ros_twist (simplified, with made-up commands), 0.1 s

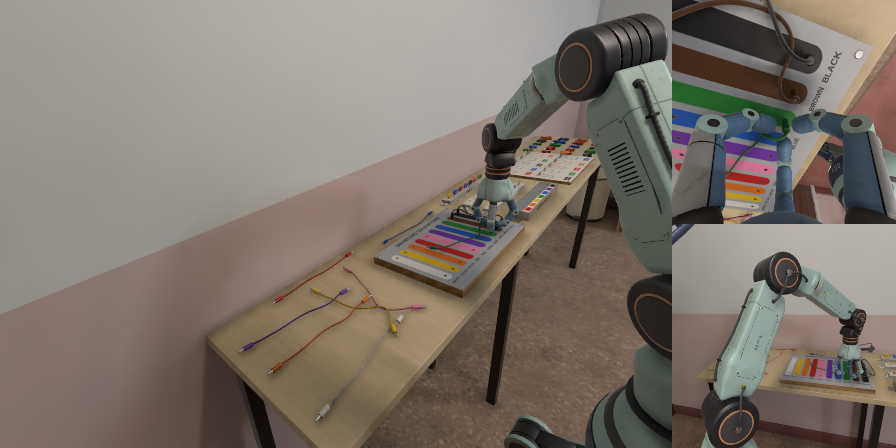R 365 -310 42, -1 0 -100, -97 23 1, 21, tips 0 -18 133, 16 9 132, -16 9 133. Base. Camera 53 584 495, 66 -62 -42, -72 -69 -9

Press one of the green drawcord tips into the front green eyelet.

twist: {linear: {x: -0.006, y: -0.005, z: 0.000}, angular: {x: 0.00, y: 0.00, z: 0.00}}
gripper: {position: 0.015}
thumb: {thumb_x: 0.000, thumb_y: 0.025, thumb_z: 0.000}
index: {index_x: -0.020, index_y: -0.011, index_z: 0.000}
middle: {middle_x: 0.019, middle_y: -0.015, middle_z: 0.000}
cmd_vel: {linear: {x: 0.000, y: 0.000}, angular: {z: 0.00}}
